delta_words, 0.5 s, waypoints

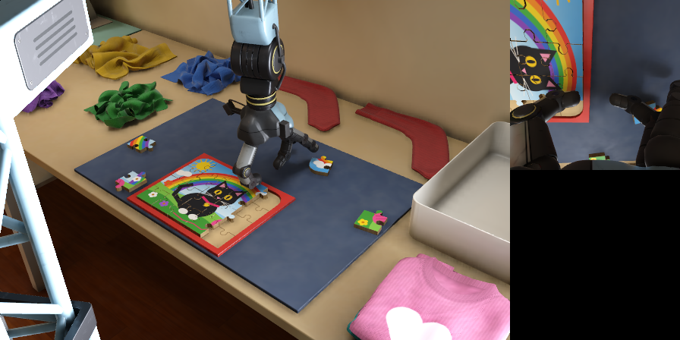R -4 727 1046, 4 100 4, 67 -5 74, 47, tips 0 -36 158, 30 124 157, 0 34 161, -30 125 157. Camera 1520, -2 56 83, 100 4 0

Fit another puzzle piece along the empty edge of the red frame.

R left 45 up 20 away 2 ccw 13 open 1t500500500i500500500m500501500r500499501
